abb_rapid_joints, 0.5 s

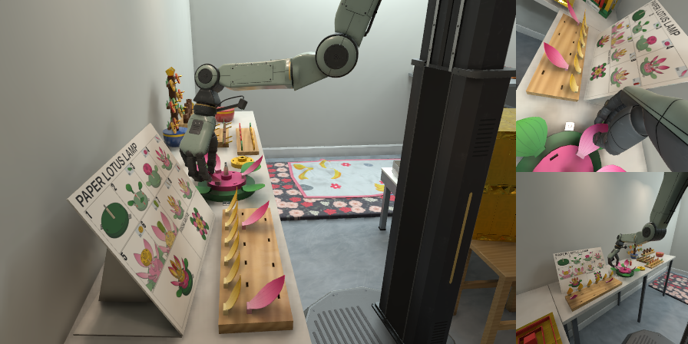R joints 25 12 73 21 -79 -82, 516 -142 94, -13 -24 -96, 58 77 -27, 12, tips 19 41 148, 31 72 149, 8 72 150, -14 51 70. Torso joints 834. Base. Camera 572 877 517, -18 -91 -38, -98 20 0
MoveAbsJ [25.1,11.5,73.2,20.9,-79.1,-82.1], vmax, fine, tool0;
g_MoveTo 11.8;
Set_thumb [19.1,41.4,148.4];
Set_index [30.8,72.1,149.5];
Set_middle [8.4,72.4,149.7];
Set_ring [-13.9,50.7,70.3];
Set_torso [834.5];
Set_base [0.0,0.0,0.0];

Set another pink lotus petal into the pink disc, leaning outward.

MoveAbsJ [22.8,10.2,82.9,19.8,-87.1,-80.6], vmax, fine, tool0;
g_MoveTo 18.1;
Set_thumb [19.1,38.1,148.4];
Set_index [30.8,74.7,149.6];
Set_middle [8.4,74.9,149.8];
Set_ring [-13.9,48.4,79.1];
Set_base [-0.1,0.0,0.0];
